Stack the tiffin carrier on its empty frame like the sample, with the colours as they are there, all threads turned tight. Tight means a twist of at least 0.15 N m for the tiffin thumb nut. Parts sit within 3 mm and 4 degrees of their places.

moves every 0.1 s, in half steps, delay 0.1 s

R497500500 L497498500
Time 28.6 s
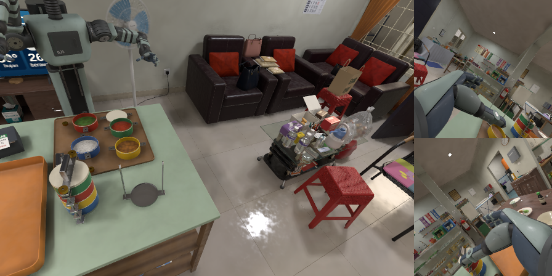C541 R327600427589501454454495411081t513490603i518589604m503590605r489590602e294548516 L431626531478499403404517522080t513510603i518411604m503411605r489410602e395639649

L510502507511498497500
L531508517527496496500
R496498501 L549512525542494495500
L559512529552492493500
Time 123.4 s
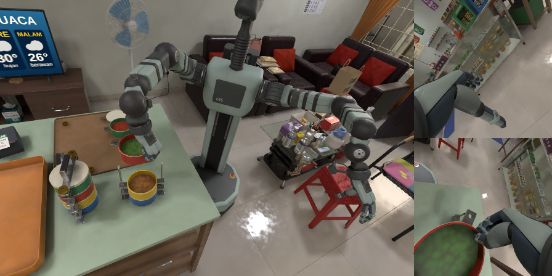C541 R470633369468594515585535460000t513532604i518543604m505542605r492536547e472579443 L644644344502600495455505589080t513510603i518411604m503411605r489410602e652597432

R521518487500492500500
R506524500
R500522506
R499512507
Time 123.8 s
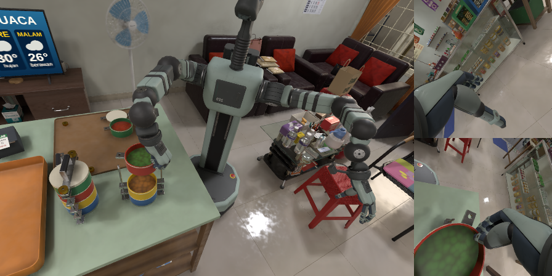C541 R476636364467594512588535467000t512532604i518542604m504542605r492536547e475586438 L644644344502600495455505589080t513510603i518411604m503411605r489410602e652597432

R499504504
hold
R500498506501500501500
hold
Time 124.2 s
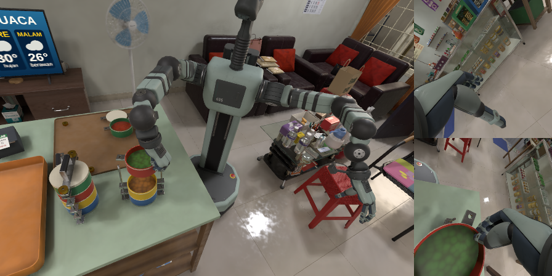C541 R476639364467594512587535467000t512532604i518542604m504542605r492536547e475587437 L644644344502600495455505589080t513510603i518411604m503411605r489410602e652597432

hold
hold
hold
hold
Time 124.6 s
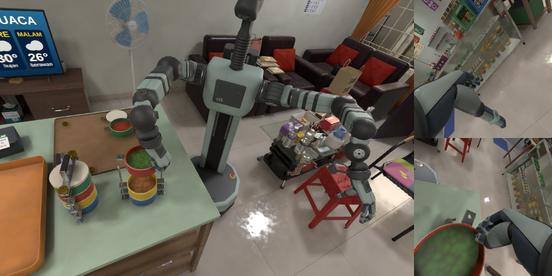C541 R476639364467594513587535467000t512532604i518542604m504542605r492536547e475587437 L644644344502600495455505589080t513510603i518411604m503411605r489410602e652597432

R497498508
hold
hold
hold
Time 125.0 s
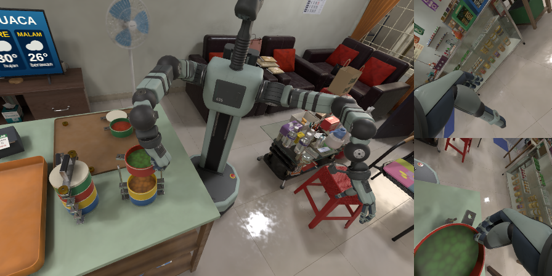C541 R476639364467594513587535467000t512532604i518542604m504542605r492536547e475586438 L644644344502600495455505589080t513510603i518411604m503411605r489410602e652597432

R498500510500494503500
R496504516499486504500
R496506518499484504500t498521490i500494497m499487492
R496506518500484503500
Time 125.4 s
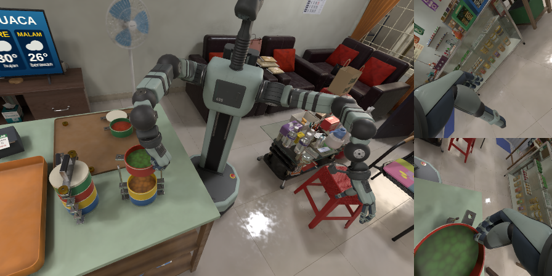C541 R475640366465593510589537472000t512532604i518542604m504542605r492536547e475584439 L644644344502600495455505589080t513510603i518411604m503411605r489410602e652597432

R496506516500482503500
R494508514499484504500i499495499
R497514514499488504500
R497518511500492503500
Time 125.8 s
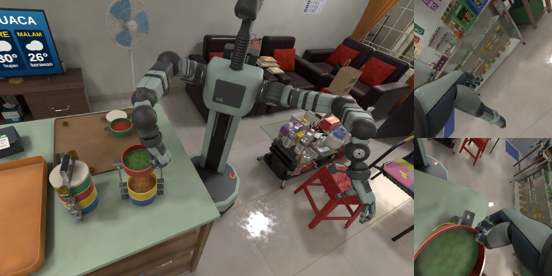C541 R474642368462592505591538483000t512532604i520542604m506543606r492536547e475582440 L644644344502600495455505589080t513510603i518411604m503411605r489410602e652597432

R499510507
hold
hold
R500498506
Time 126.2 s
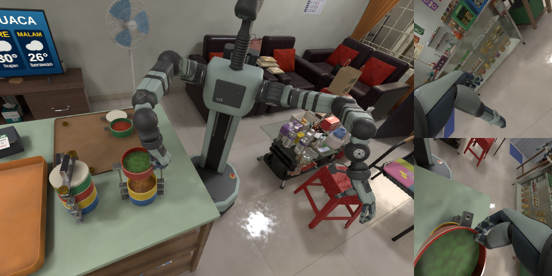C541 R474644369461592504591539485000t512532604i520541604m506543606r492536547e475582440 L644644344502600495455505589080t513510603i518411604m503411605r489410602e652597432

hold
Rt500522490i498496498
hold
hold
